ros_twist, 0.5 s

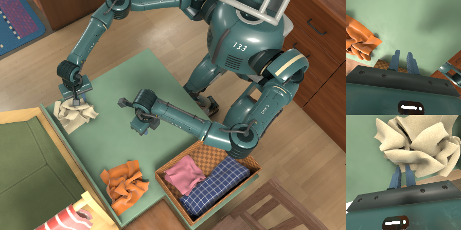R 612 -244 13, 0 0 -100, 98 -18 0, 13. L 496 52 119, -1 0 -100, -96 -26 1, 20. Base. Camera 734 437 1212, -28 -31 -91, -79 61 4

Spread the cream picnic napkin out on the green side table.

right_twist: {linear: {x: -0.001, y: 0.001, z: 0.000}, angular: {x: 0.00, y: -0.01, z: 0.00}}
right_gripper: {position: 0.009}
left_twist: {linear: {x: 0.000, y: 0.000, z: 0.000}, angular: {x: 0.00, y: 0.00, z: 0.00}}
left_gripper: {position: 0.020}
cmd_vel: {linear: {x: 0.000, y: 0.000}, angular: {z: 0.000}}
